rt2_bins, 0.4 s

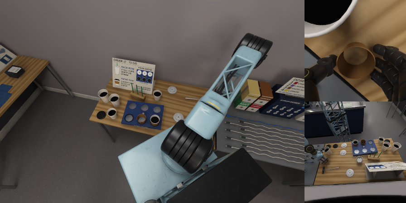R 291 -576 53, 2 -1 -100, 100 9 1, 72, tips 0 -48 176, 30 44 178, 0 48 178, -30 44 178. Base. Camera 1 168 1176, 47 -26 -84, -49 -87 0

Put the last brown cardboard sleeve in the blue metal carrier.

0 128 128 141 128 128 128 160 128 129 128 128 127 128 128 127 128 128 128 128 128 128 128
